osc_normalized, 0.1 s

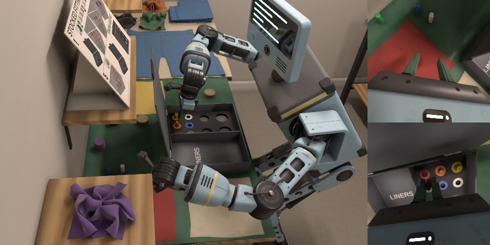R 534 -14 97, 21 0 -98, -1 -100 0, 15. L 682 307 88, 29 -49 -82, -87 -49 -1, 45. Base. Camera 678 1140 1126, -10 -73 -67, -99 10 3

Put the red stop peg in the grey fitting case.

[0.016, 0.025, -0.050, 0.000, 0.000, 0.000, 0.82, 0.000, 0.000, 0.000, 0.000, 0.000, 0.000, 0.18, 0.000, 0.000, 0.000]
